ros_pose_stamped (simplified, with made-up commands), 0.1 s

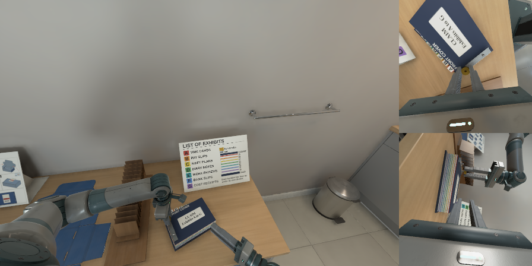R 454 85 102, 34 94 -5, 2 5 100, 24. L 427 301 83, 0 0 -100, -95 -32 0, 24. Base. Camera 137 32 852, 75 29 -59, 36 -93 0
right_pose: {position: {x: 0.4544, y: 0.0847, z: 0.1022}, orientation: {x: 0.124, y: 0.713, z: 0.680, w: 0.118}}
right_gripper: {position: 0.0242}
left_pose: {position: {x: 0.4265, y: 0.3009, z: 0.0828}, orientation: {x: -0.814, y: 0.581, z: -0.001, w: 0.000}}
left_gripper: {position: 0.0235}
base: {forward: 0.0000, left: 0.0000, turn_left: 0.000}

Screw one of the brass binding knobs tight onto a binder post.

right_pose: {position: {x: 0.4545, y: 0.0846, z: 0.1022}, orientation: {x: 0.124, y: 0.713, z: 0.679, w: 0.118}}
left_pose: {position: {x: 0.4267, y: 0.3002, z: 0.0778}, orientation: {x: -0.814, y: 0.581, z: -0.001, w: 0.000}}
left_gripper: {position: 0.0172}
base: {forward: 0.0001, left: 0.0000, turn_left: 0.000}
